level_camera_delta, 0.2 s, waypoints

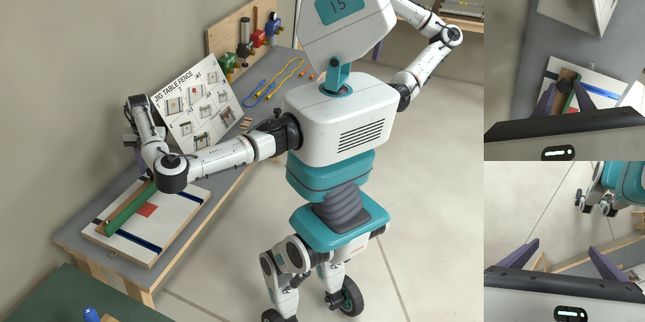R 464 672 1431, 0 100 -1, -88 0 -48, 128. L -312 881 1025, 0 100 0, 100 0 0, 46. Base. Camera 965, 0 63 77, 100 0 0

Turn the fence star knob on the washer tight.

R500500500 L500500500500500500460 B500500500
